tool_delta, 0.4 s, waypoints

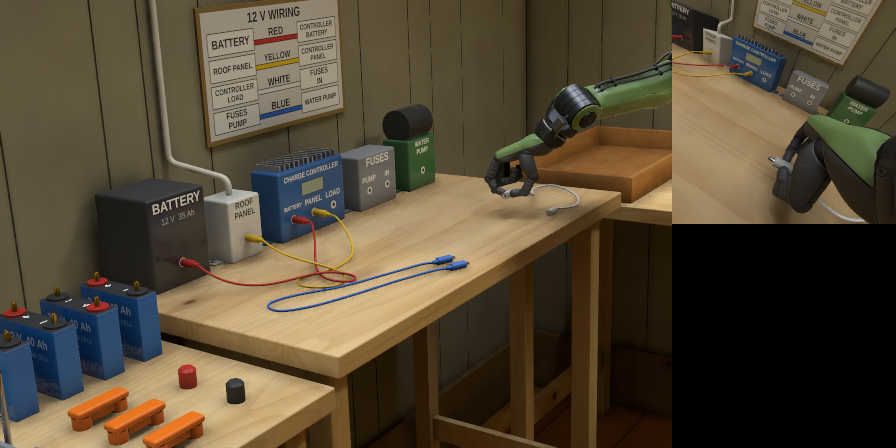R 310 494 1889, -19 97 -14, -85 -9 52, 1, tips 18 35 106, 18 57 108, 7 45 62, -10 43 56. Base. Camera 530, -2 27 96, 100 6 0

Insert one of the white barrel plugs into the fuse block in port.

R495563499496504561499t501516491i503485490m500500500r500501499
